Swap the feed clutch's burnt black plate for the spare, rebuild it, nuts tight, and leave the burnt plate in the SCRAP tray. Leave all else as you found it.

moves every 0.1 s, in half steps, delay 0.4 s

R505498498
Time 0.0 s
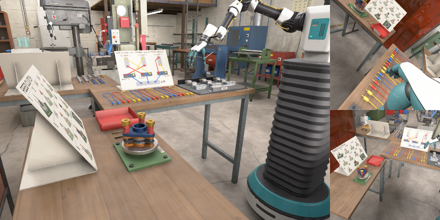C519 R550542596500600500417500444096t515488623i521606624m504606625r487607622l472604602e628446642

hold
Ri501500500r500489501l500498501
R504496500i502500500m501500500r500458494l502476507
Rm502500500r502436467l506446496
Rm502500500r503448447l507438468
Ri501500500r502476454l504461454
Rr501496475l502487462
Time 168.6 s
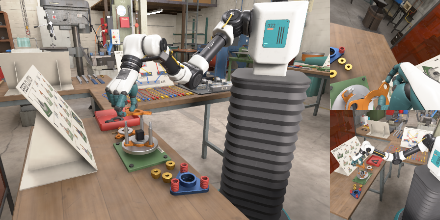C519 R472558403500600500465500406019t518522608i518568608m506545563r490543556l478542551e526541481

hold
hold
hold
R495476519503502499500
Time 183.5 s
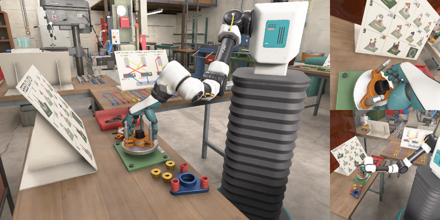C519 R480578410500600496402500519077t515502625i521596626m504591625r488591622l473590609e551548471

R502482501
R502456501
R500434504
R499426508500496500500
R490426522502488501500
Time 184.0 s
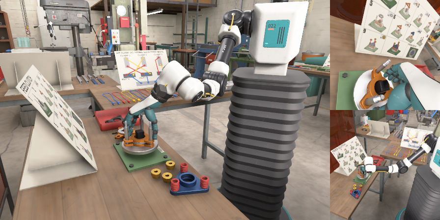C519 R480578410500600496402500519075t515502625i521591626m504592625r488592622l472593608e551548471

R478430541502476501500
R467446558502468501500
R464470565503464499500
R465502564503464499500
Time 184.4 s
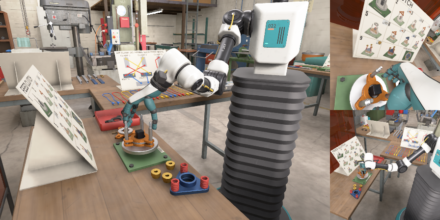C519 R480567411500600496402500518075t515502625i521591626m504592625r488592622l472593608e549546470

R466534562502462501500
R466558560502462501500
R466568562502464501500
R465568564502464501500
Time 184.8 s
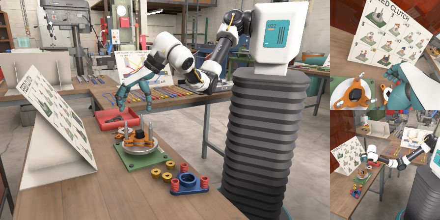C519 R473557421500600497400500498075t515502625i521591626m504592625r488592622l472593608e541548479

R465570564500464500500
R474554550500472500500
R488526525
hold
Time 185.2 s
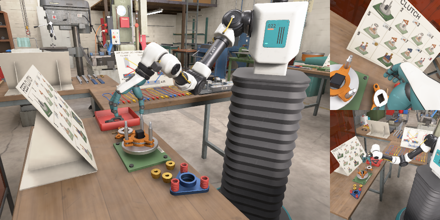C519 R466568434501600499404500472075t515502625i521591626m504592625r488592622l472593608e532552501

R503496497499500502500
hold
hold
hold
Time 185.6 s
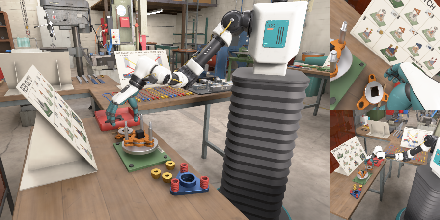C519 R460579444501600500411501454075t515502625i521591626m504592625r488592622l472593608e526550520

hold
R502498501
hold
R502498501
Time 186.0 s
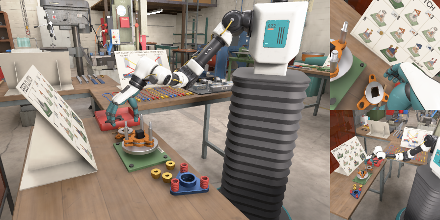C519 R460579443500600500411500454075t515502625i521591626m504592625r488592622l472593608e526550520

R502496501
hold
R502500501
R502518501
R503538503
R503540503
R502528501
